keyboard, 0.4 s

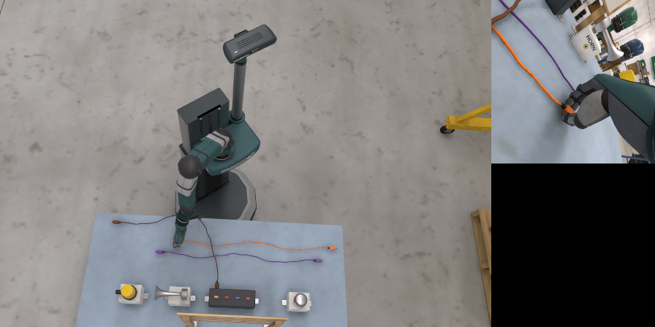R -228 2259 572, -28 96 0, -15 -4 -99, 16, tips 15 31 125, 23 63 125, 7 60 125. Base. Camera 3116, 5 91 41, 100 -5 0

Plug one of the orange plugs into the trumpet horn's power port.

> x2 thumb 0 -4 0 index 0 -5 0 middle 0 4 0
